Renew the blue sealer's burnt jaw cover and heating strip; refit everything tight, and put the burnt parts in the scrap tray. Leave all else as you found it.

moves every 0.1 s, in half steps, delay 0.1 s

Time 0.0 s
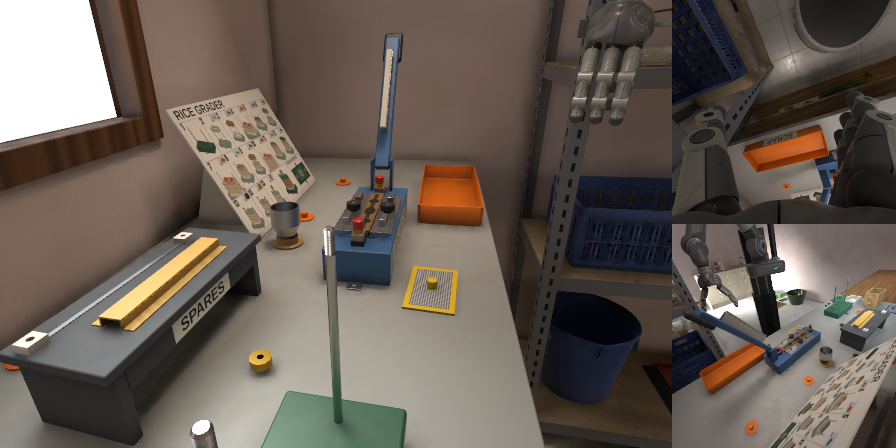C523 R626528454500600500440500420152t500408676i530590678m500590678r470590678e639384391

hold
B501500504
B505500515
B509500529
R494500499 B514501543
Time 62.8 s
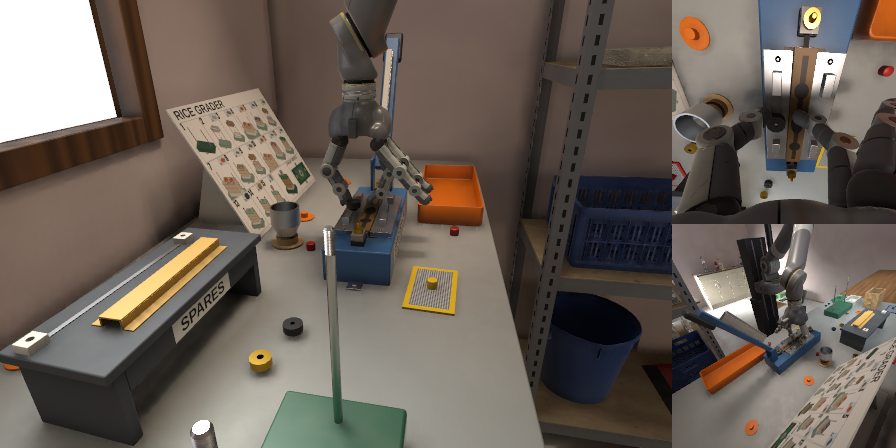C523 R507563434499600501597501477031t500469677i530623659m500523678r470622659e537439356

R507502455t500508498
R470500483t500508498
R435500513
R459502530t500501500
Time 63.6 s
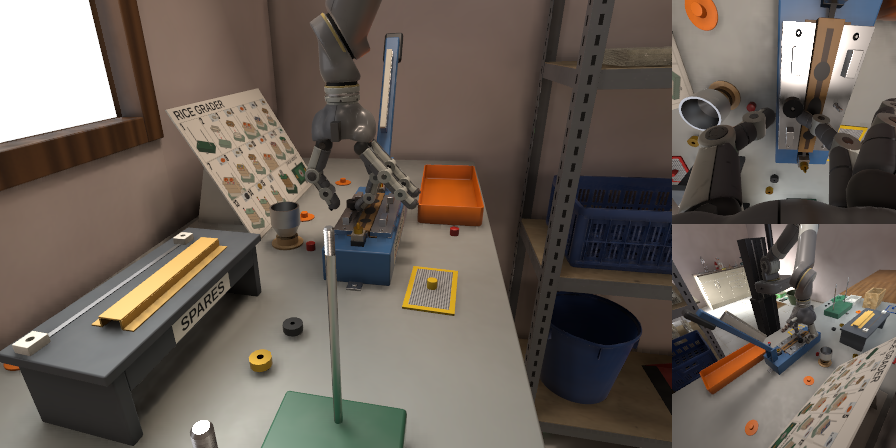C523 R503563434500600500597500477031t500475676i530623659m500529679r470622659e535443358

R495502546m500491498
R532502519m500489498
R566500490
R541496470m500499500
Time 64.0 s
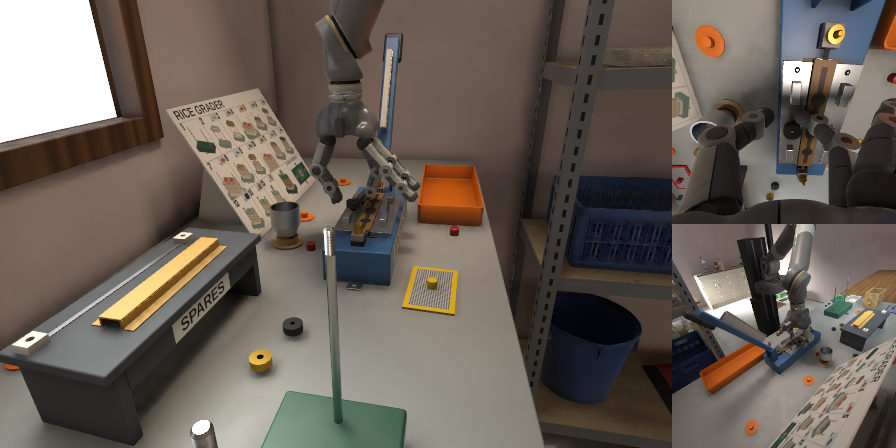C523 R507564441500600500597500477022t500474676i530623659m500520677r470622659e537441361

R493498465m500503501
R474502460
R483502449t500503499
R504502446t500506498
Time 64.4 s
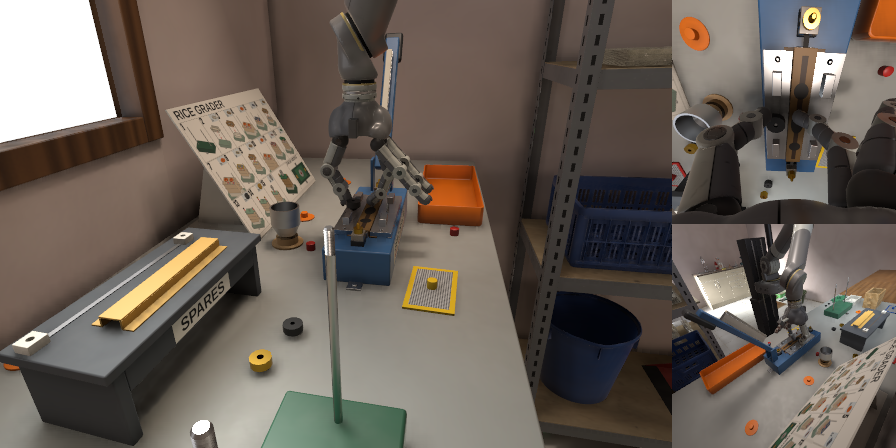C523 R507563434500600501597501477030t500469677i530623659m500522678r470622659e537439356

R507502455t500508498m500501500
R470500483t500509498
R433500512t500505499
R459502530t500501500
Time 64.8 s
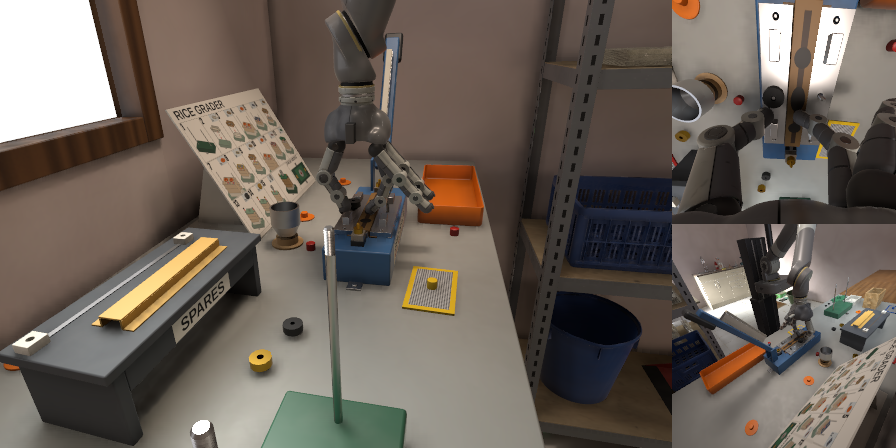C523 R503563428500600500597500477024t500476676i530623659m500523678r470623659e535441353

R509502536t500498500
R525498534
R514498543
R495502544m500494498
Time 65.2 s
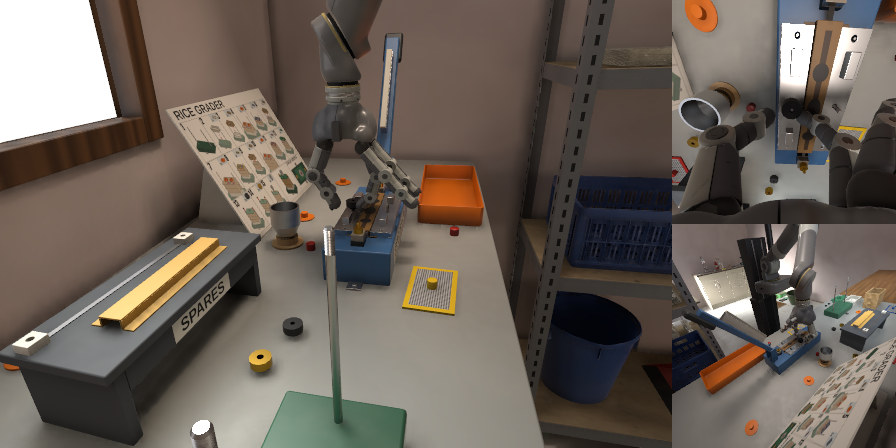C523 R503563435500600500597500477031t500475676i530623659m500529679r470623659e535443358

R494502540m500492498
R530500515m500491498
R566500490e524462500
R541498472m500499500
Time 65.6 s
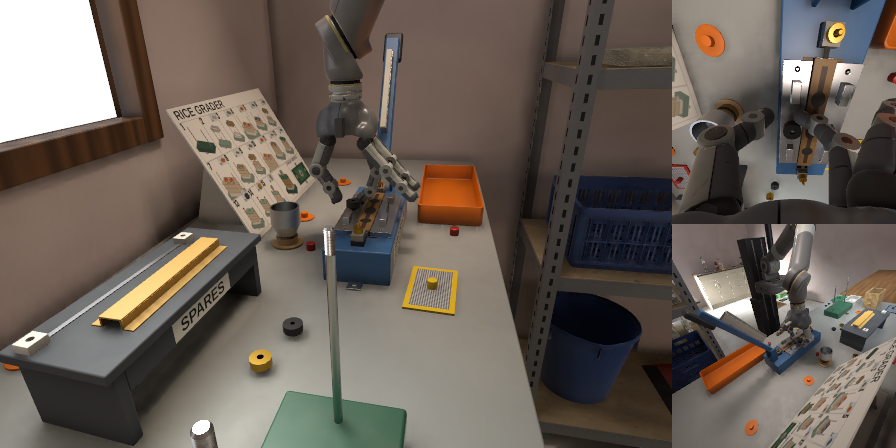C523 R507564441500600500597500477023t500474676i530623659m500521677r470623659e537441362

R493498465m500502501
R476502460t500501500m500503501
R486504455
R505502452t500507499
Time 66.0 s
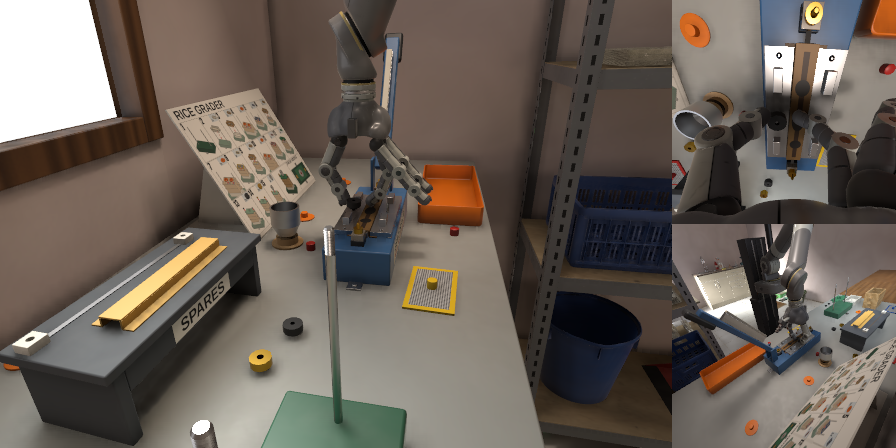C523 R507563434500600500597500477030t500469677i530623659m500523678r470623659e538438356

R506500458t500508499
R470502485t500508499
R433500512t500503499
R461502529t500499500
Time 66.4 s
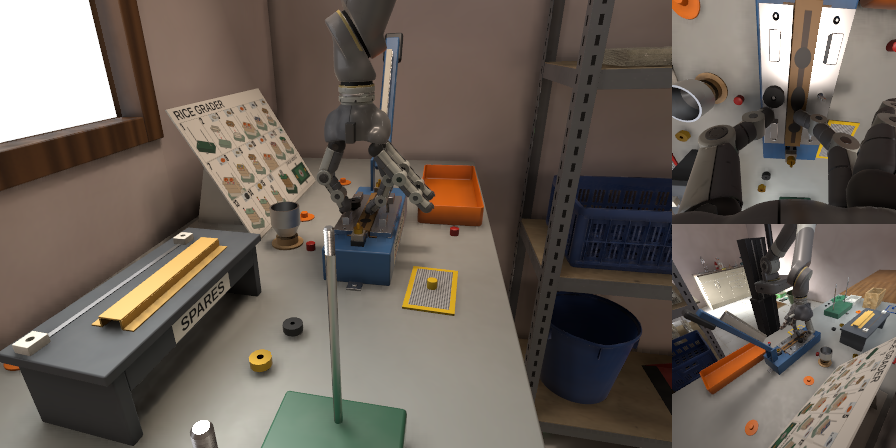C523 R505563427500600501597501477025t500475676i530623658m500523678r470623659e537438353

R507502533
R523498534
R514498541m500497499
R496502542m500494498
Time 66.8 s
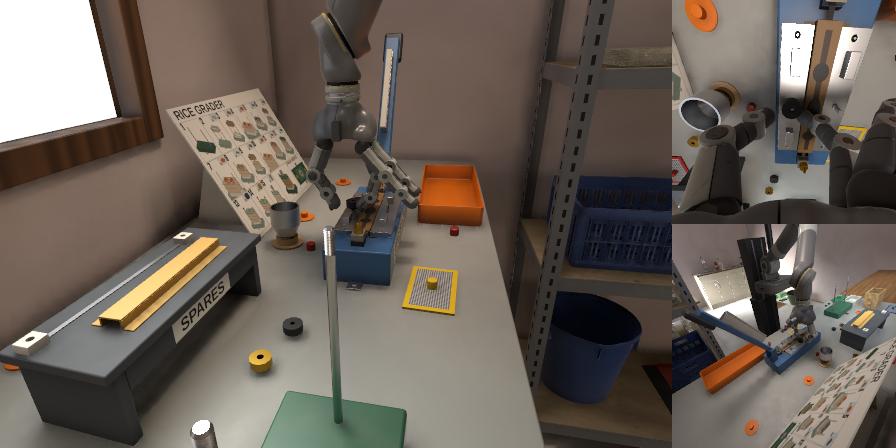C523 R503563435500600500597500477031t500475676i530623658m500529679r470623659e536442359

R494502542m500492498
R530500517m500490498
R566500490
R541496472m500500501
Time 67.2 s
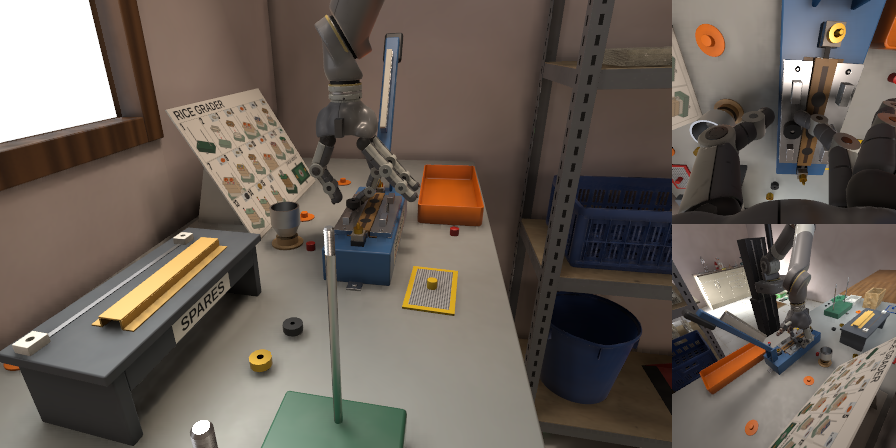C523 R507564441500600500597500477023t500475676i530623658m500521677r470623659e537441362

R493498467m500503501
R478504474
hold
Rt500505499
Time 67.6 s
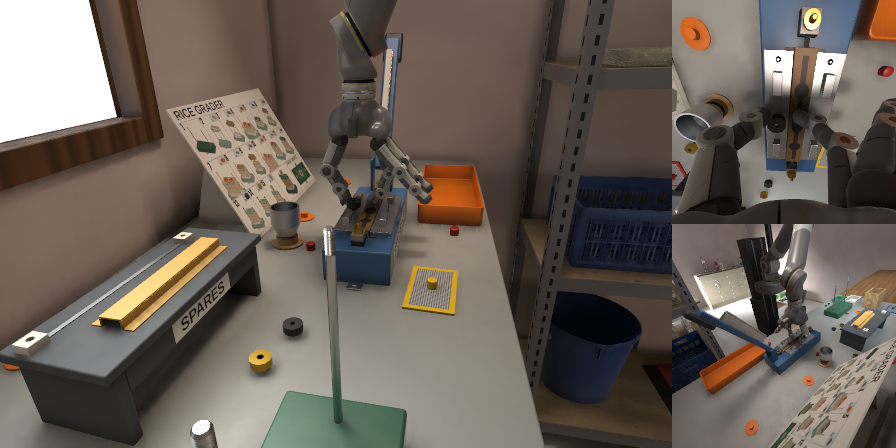C523 R507563436500600500597500477030t500470677i530623658m500523678r470623659e537439358

Rt500506498
R503502496t500505499i500502498m500499500r500502498
R491502491t500507498i500501499m500494498r500501499
R484502487t500509497i500497502m500490497r500498502
